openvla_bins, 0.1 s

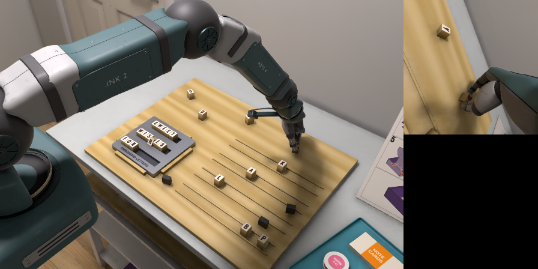R 265 27 1130, 21 88 43, 42 -48 77, 9, tips 14 30 125, 15 64 125, 6 43 71. Base. Camera 1627, -1 -74 -68

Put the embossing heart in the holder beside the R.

128 128 128 132 135 143 0 128 128 128 128 128 128 128 128 127 128 128 128
